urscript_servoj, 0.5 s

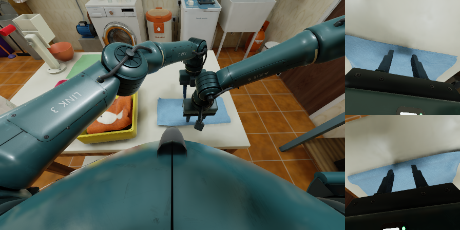R joints 105 25 -126 117 -101 57 -89, 392 -91 914, 15 2 -99, -4 100 1, 45. L joints 87 -21 -123 25 -55 81 44, 525 -87 913, -16 -1 -99, 4 -100 0, 45. Torso joints 441. Base. Head 0 55. Camera 101 0 1357, 57 0 -82, 0 -100 0
servoj([1.8364, 0.4444, -2.2009, 2.0462, -1.7619, 0.9893, -1.5562]) # right
rq_move(151) # right
servoj([1.5154, -0.3699, -2.1454, 0.4306, -0.9596, 1.4116, 0.7659]) # left
rq_move(151) # left
set_torso([0.441])
set_base([0.000, 0.000, 0.0000])
set_head([-0.0018, 0.9596])

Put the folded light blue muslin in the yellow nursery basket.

servoj([1.8109, 0.4354, -2.2125, 2.0275, -1.7871, 0.9757, -1.5502]) # right
servoj([1.4945, -0.3360, -2.0643, 0.4951, -1.0763, 1.3806, 0.8162]) # left
set_torso([0.440])
set_base([0.000, 0.000, -0.0006])
set_head([-0.0029, 0.9591])
